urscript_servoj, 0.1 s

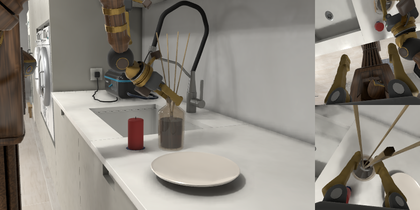R joints 136 8 16 122 14 42 -25, 554 -163 154, 81 9 -57, 11 -99 0, 31. L joints 151 -11 42 78 -13 -73 46, 428 -47 324, 0 0 -100, 0 -100 0, 100. Torso joints 472. Camera 124 -994 303, 41 90 -18, 91 -41 1
servoj([2.3763, 0.1384, 0.2865, 2.1346, 0.2529, 0.7365, -0.4331]) # right
rq_move(175) # right
servoj([2.6274, -0.1917, 0.7366, 1.3546, -0.2324, -1.2771, 0.7983]) # left
rq_move(0) # left
set_torso([0.472])

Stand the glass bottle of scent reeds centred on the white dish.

servoj([2.3778, 0.1396, 0.2865, 2.1365, 0.2527, 0.7362, -0.4326]) # right
rq_move(255) # right
